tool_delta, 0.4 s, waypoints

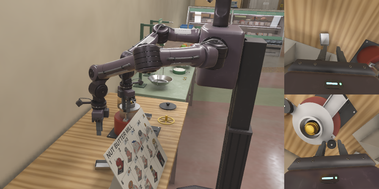R -69 593 1272, 0 100 0, 55 0 -84, 38. L -180 606 1045, 0 100 0, 1 0 100, 30. Base. Camera 780, 1 37 93, 100 -3 0

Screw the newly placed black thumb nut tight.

R500500500500500393500 L500500500 B500500500
